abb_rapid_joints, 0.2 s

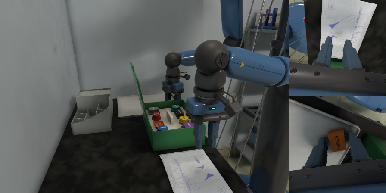R joints -7 -18 107 0 -88 -25, 319 -187 26, 0 0 -100, -52 85 0, 47. L joints 13 -9 116 0 -107 -104, 367 282 122, 0 0 -100, 100 -2 0, 26. Torso joints 744. Base. Camera 581 717 432, -13 -93 -35, -99 16 -5
T_ROB_R: MoveAbsJ [-6.9,-18.0,106.6,-0.2,-88.5,-24.6], vmax, fine, tool0;
T_ROB_R: g_MoveTo 46.8;
T_ROB_L: MoveAbsJ [13.1,-9.0,116.2,0.0,-106.9,-104.0], vmax, fine, tool0;
T_ROB_L: g_MoveTo 25.8;
Set_torso [743.8];
Set_base [0.0,0.0,0.0];

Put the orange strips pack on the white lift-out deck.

T_ROB_R: g_MoveTo 26.8;
Set_base [0.1,-0.1,0.0];
